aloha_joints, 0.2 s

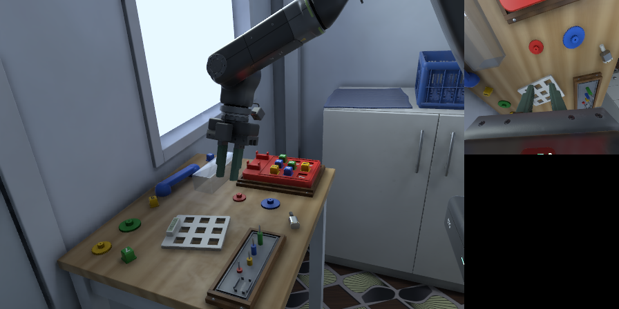R joints -1 45 72 23 59 -85, 642 23 93, 10 33 -94, -96 26 -1, 28. Torso joints 377. Camera 372 647 430, 35 -85 -39, -94 -34 -8
[-0.017, 0.793, 1.250, 0.394, 1.024, -1.482, 0.25, 0.377]

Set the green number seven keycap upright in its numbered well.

[-0.092, 0.837, 1.166, 0.398, 1.014, -1.361, 0.25, 0.377]
